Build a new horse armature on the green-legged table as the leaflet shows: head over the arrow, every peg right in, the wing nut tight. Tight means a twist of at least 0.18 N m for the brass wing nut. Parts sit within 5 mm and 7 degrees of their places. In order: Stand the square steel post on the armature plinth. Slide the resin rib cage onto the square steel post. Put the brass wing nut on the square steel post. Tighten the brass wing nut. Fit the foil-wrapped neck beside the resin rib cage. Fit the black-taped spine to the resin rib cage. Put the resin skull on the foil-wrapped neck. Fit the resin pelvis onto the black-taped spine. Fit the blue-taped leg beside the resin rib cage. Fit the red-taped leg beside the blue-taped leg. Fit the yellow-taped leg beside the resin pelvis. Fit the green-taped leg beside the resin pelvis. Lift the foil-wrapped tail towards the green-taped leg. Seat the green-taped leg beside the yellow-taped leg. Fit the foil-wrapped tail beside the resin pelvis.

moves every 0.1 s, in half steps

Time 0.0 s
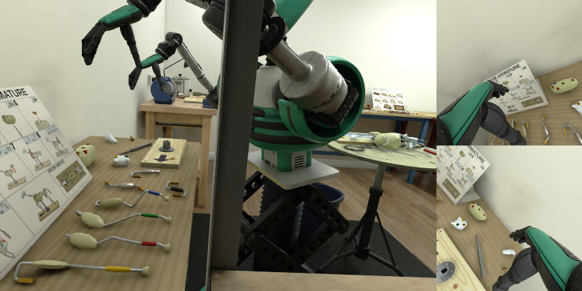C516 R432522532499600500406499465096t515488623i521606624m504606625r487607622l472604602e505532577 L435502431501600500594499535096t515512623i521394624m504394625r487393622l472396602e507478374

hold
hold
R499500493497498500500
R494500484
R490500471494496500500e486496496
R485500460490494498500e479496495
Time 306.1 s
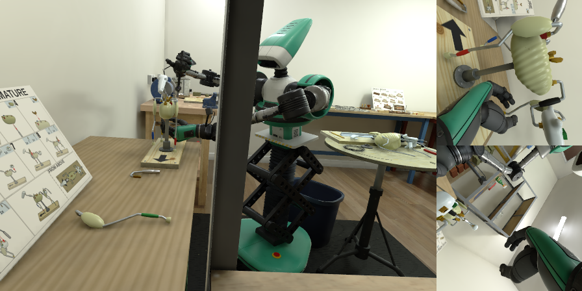C516 R453493553449479416586488451036t515521624i524572626m507572625r490540566l479539559e488515682 L453558538426477563566462565022t515471625i524436625m506435625r490461563l479462558e570525488

R487484453500520467500 L589482471495518488500r500500502e591456451
R484484452502520469500 L598472469494524484500e610454452
R484484452502520469500 L601466469494526481500r500499501
R487486455502520469500 L598462469493526480500r500499501
R488488460500518473500 L593454466491524481500
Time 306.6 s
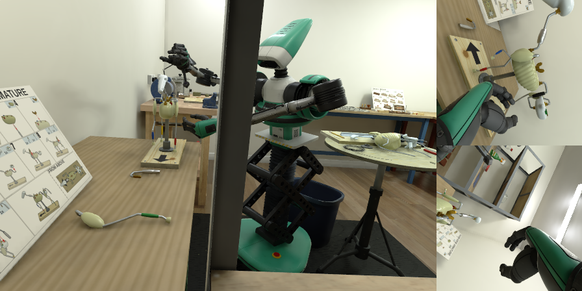C516 R449489541433498426570467437036t515521624i524572626m507572625r490540566l479539559e483514672 L477552531435490576571455554022t515472625i524436625m506435625r490460565l479461559e596515478

R490490471501512480500 L580444461490520482500
R492494483501508486500 L568434456489514485500
L555422451488508487500
L546416446488502487500e576476513
L537410443488500487500e563496511
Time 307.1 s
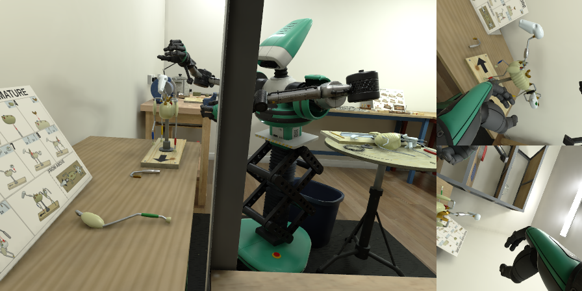C516 R447488537428506430562460433036t515521624i524572626m507572625r490540566l479539559e480515667 L494535519443505582570450552022t515472625i524436625m506435625r490460566l479461559e621507479

R500502500 L532414439488498487500e549508507
L513416445489496491500e519490507
L488420454492494494500
L457424466495494497500
L433428474496492498500
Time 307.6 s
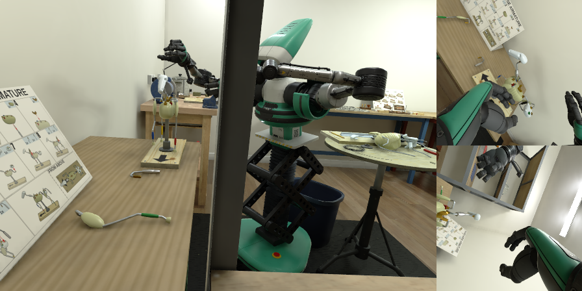C516 R447488537428505430562460433036t515521624i524572626m507572625r490540566l479539559e480516667 L496516507441515579564450558022t515472625i524436625m506435625r490460566l479461559e624503480

L426436480496490501500
L432444483497490503500
L450460486
L467474490499496501500
L483490493
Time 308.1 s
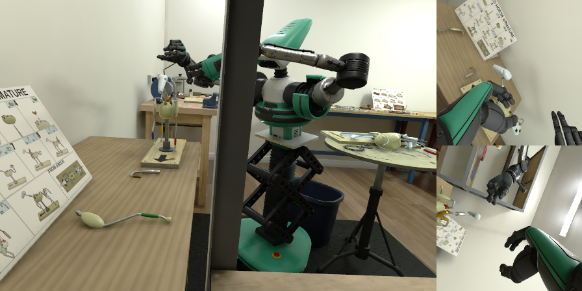C516 R447488537428505431562460433036t515521624i524572626m507572625r490540566l479539559e480516667 L479501503436517575561451563022t515472625i524436625m506435625r490460566l479461559e610495482

hold
hold
hold
B501502500
B503507500
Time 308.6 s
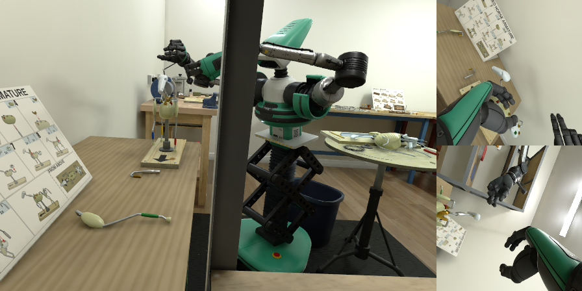C516 R447488537428505430562460433036t515521624i524572626m507572625r490540566l479539559e480516667 L478501502436517574561452563022t515472625i524436625m506435625r490460566l479461559e609494482

B506514500
B510522499
B513530499
B516537499
L502502496 B519543499
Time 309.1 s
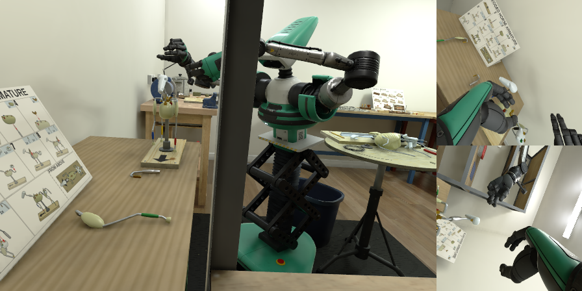C516 R449488525428505431562460433036t515521624i524572626m507572625r490540566l479539559e483516654 L480501490436517575561452563022t515472625i524436625m506435625r490460566l479461559e611494469

Le501490504 B523549499
B525555499
B526560499
B528563498
B529566498
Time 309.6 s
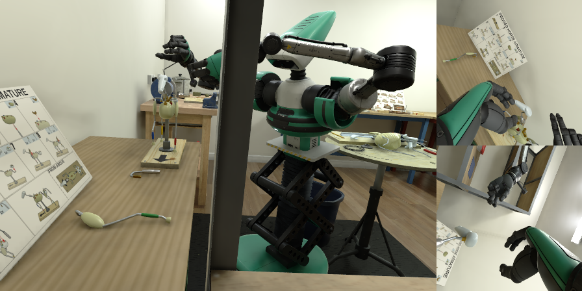C516 R455488492428505431562460432036t515521624i524572626m507572625r490540566l479539559e489515626 L486500457436517575561452563022t515472625i524436625m506435625r490460566l479461559e616492439

B531568499
B531570499
B532570499
B531570498
B530567498
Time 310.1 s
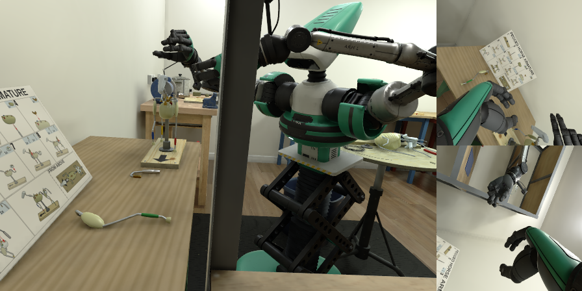C516 R461488453427505431561460432036t515521624i524572626m507572625r490540566l479539559e496515589 L491501418436517575561452563022t515472625i524436625m506435625r490460566l479461559e621492401

B528564498
B527561499
B525556498
B522551500
B520546500
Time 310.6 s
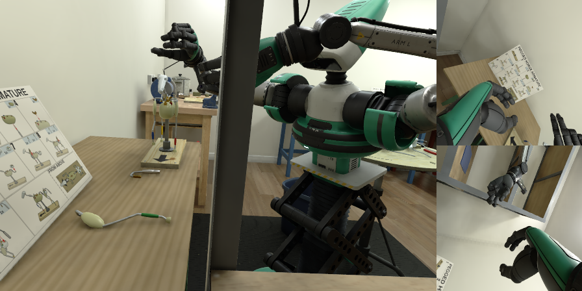C516 R466488426427505432561460432036t515521624i524572626m507572625r490540566l479539559e501515555 L496501391437517576562452562022t515472625i524436625m506435625r490460566l479461559e626493369

B518540500
L495498507500500500500 B515532499
B512525499
L501496510 B508517499
B504509500
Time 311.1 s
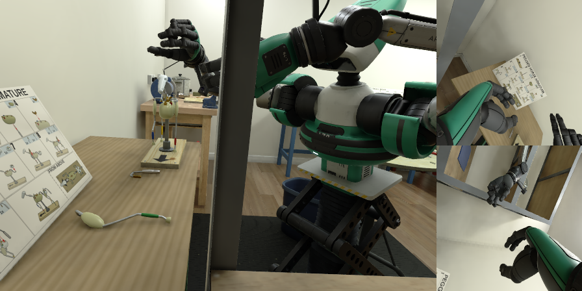C516 R468488409427506432561460431036t515521624i524572626m507572625r490540566l479539559e503515539 L498501373437517576562452562022t515472625i524436625m506435625r490460566l479461559e629493352

hold
hold
hold
hold
hold
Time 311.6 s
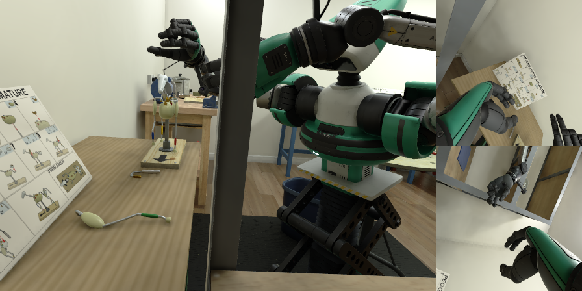C516 R468488409427505432561460432036t515521624i524572626m507572625r490540566l479539559e504515538 L498501373437517576562452562022t515472625i524436625m506435625r490460566l479461559e629493351

R492506494502502496500 L495498510500504500500i500499500
R479514489503506492500 L487494528501510499500
R459526481504510486500 L476492551503518497500
R445538471505514479500 L468490566503526497500
R433548464507518475500 L461490583504532496500
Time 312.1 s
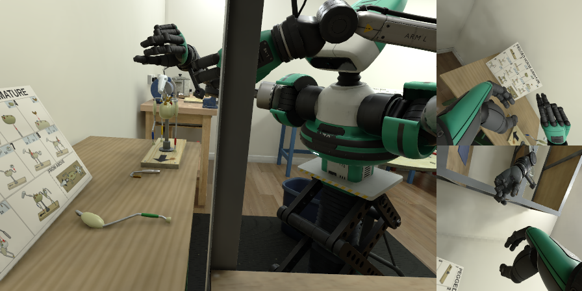C516 R459495404423516438550455426036t515521624i524572626m507572625r490540566l479539559e502516533 L493500384449516584569450552022t515472625i524435625m506435625r490460566l479461559e622494351

R427552461510520472500 L458488591504534496500
R431560462510520469500 L457490590507534499500
R440566465510520469500 L460494581510532502500e418536514
R452578468512518468500 L467504562515526508500e435554505
R461582468513516470500 L474514542518520514500e449570500
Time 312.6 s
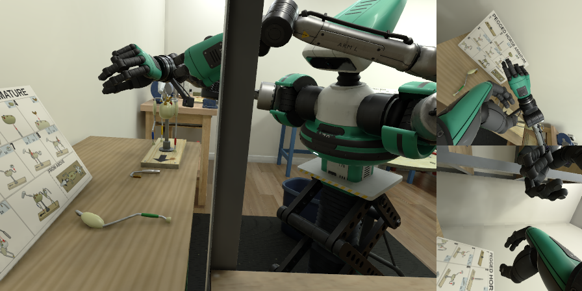C516 R443513396423543453525453416036t515521624i524572626m507572625r490540566l479539559e499517519 L484499405473508596581448527022t515472625i524435625m506435625r490460566l479461559e602501355

R466586468513514470500 L479522524523516520500e463586495
R471590470512514468500 L484528515527512524500e473600494
R477590475513514467500 L484530509528510526500e474604501
R488592478513512467500 L488532505527508524500e480604507
R501594480515508468500 L499532499524502524500e495602507
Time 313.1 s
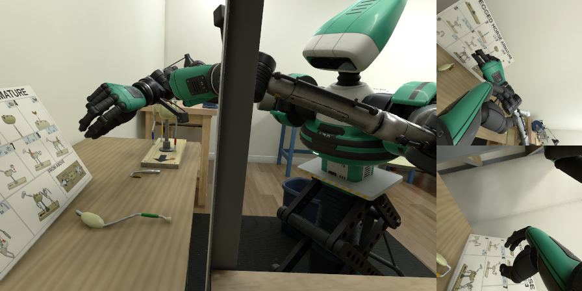C516 R438537389435568467502458409036t515521624i524572626m507572625r490540566l479539559e498519506 L481505408483482597592461509022t515472625i524435625m506435625r490460566l479461559e594524355

R509598484515506468500 L512530489521494524500e515598502
R515596484513506470500 L527528473517484522500e543588494
R518596484513506470500 L540528461513476521500
R516592485514506471500 L549528456510470520500
R515580487511506474500 L551528455510468520500
